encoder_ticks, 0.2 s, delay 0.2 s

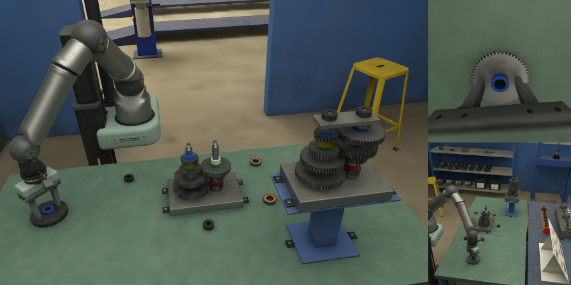R joints 100 43 -26 99 25 45 -93, -220 -470 27, 1 0 -100, -72 -70 -1, 55. Torso joints 476. Base. Camera 170 -1362 797, 12 83 -55, 99 -16 -2
3185,2533,1749,3172,2337,2559,992,55,476,0,0,2048

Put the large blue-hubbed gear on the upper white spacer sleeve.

3185,2535,1750,3174,2338,2554,992,15,476,0,0,2048
